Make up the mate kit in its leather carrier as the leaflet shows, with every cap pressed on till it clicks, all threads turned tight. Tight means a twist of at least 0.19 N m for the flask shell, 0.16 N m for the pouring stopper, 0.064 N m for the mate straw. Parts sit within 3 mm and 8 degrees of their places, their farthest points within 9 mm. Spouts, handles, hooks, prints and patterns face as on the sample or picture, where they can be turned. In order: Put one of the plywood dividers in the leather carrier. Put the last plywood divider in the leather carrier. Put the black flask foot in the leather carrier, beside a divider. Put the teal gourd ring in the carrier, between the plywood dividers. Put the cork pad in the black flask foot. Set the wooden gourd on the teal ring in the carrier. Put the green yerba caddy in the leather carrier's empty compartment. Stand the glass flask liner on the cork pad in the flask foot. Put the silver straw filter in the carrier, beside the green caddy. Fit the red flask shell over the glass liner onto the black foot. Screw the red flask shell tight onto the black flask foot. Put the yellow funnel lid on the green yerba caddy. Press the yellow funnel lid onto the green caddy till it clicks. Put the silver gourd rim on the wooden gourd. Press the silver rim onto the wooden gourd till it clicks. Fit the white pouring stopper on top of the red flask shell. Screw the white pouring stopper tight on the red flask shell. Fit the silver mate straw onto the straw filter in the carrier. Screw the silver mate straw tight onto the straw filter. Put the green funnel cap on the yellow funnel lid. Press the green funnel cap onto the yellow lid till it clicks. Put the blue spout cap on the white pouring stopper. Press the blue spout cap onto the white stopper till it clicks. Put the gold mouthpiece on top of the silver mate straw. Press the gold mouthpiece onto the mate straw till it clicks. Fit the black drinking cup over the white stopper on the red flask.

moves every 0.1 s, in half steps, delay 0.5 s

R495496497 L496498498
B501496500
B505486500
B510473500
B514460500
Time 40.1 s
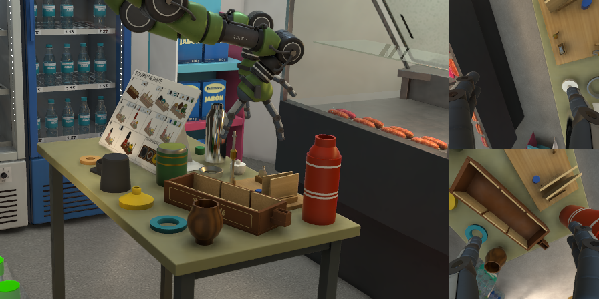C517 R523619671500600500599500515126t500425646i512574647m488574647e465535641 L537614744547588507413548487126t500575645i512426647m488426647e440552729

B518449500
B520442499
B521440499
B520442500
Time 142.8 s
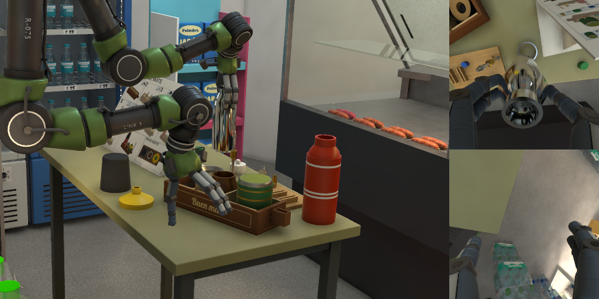C517 R493645593535591478579459454126t500425646i512574647m488574647e410591560 L503615747500600500470500595062t500540645i512460647m488460647e435583690

L460488369499542502500
L469496369499540502500
L482514370497540501500
L492532382498538499500
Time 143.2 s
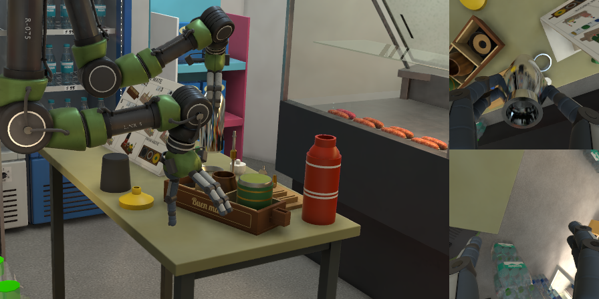C517 R494645593535591478579459454126t500425646i512574647m488574647e410591560 L495610726500600501497499600062t500540645i512460647m488460647e421589680

L497556416498528499500
L501570453498518499500
L500568482
L500554496
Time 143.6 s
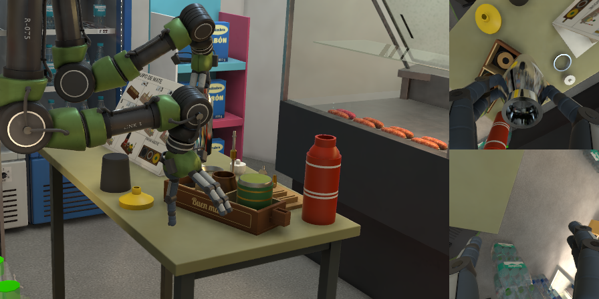C517 R493645593535591478579459454126t500425646i512574647m488574647e410591560 L487608704500600501522499597062t500540645i512460647m488460647e407591674

L498530499
L498512499
hold
hold
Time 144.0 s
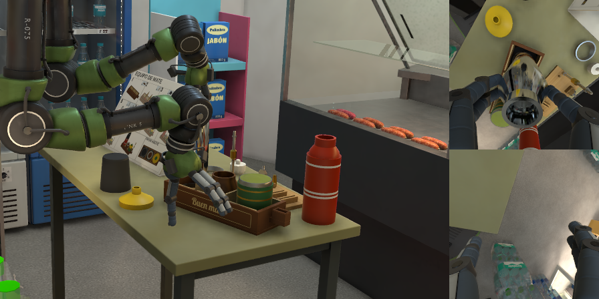C517 R493645593535591478579459454126t500425646i512574647m488574647e410591560 L486616688500600501540499592062t500540645i512460647m488460647e399591673

L499502502
L500508504
L500512504499500502500
L499514502
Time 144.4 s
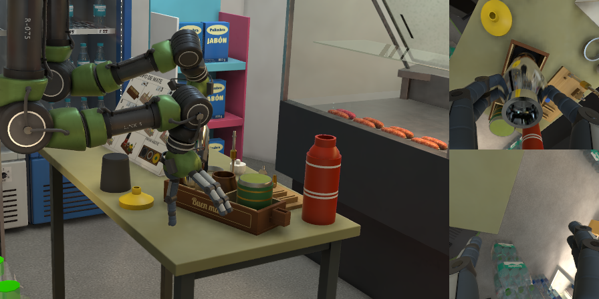C517 R494645593535591478579459454126t500425646i512574647m488574647e410591560 L487623688500600500541500591062t500540645i512460647m488460647e396591673

L498516499
L498520499
L498520499
L498516499
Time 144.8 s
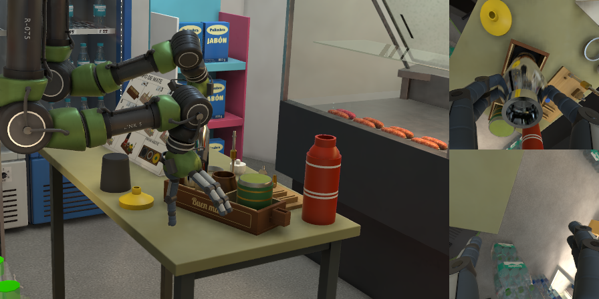C517 R493645593535591478579459454126t500425646i512574647m488574647e410591560 L487624688500600500541500591062t500540645i512460647m488460647e396591673

hold
hold
L498500499
hold
